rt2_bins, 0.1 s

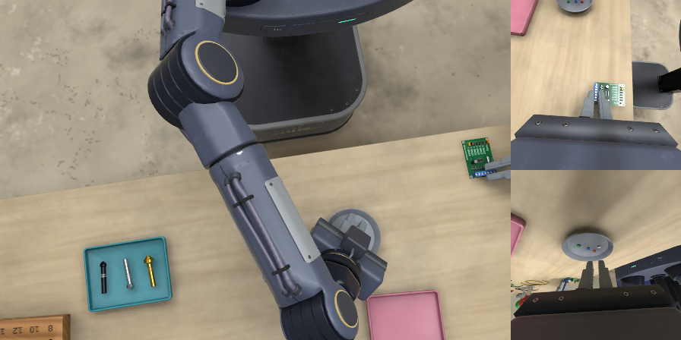R 576 -29 43, -45 44 -78, -69 -72 -1, 9. L 524 220 22, 0 -56 -83, -100 1 0, 7. Camera 592 -191 777, -17 3 -99, 15 99 1

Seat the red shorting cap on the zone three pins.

0 128 128 126 129 128 131 232 128 128 128 128 128 128 255
